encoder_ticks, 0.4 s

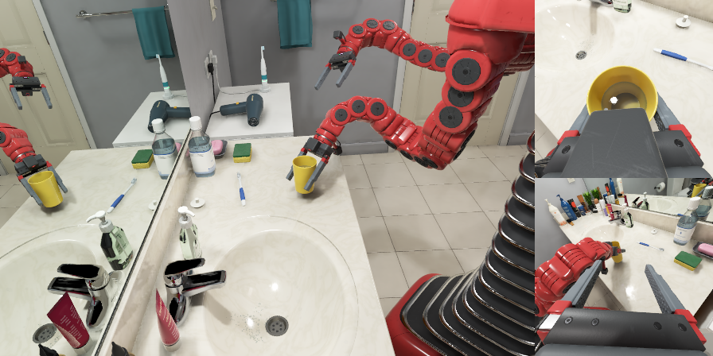R joints 49 23 -33 9 47 -35 129, 591 87 1088, -17 89 -43, 95 5 -29, 80. L joints 1 6 -20 30 -92 -33 44, 482 365 888, 6 74 -67, 100 -8 0, 69. Torso joints 666. Camera -167 1050 1543, 63 -54 -56, -69 -72 -8
2604,2309,1676,2148,2585,1652,3518,80,2055,2112,1826,2390,1007,1677,2546,69,666

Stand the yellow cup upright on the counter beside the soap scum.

2604,2309,1676,2148,2585,1652,3518,80,2074,2102,1823,2382,1028,1686,2589,64,666
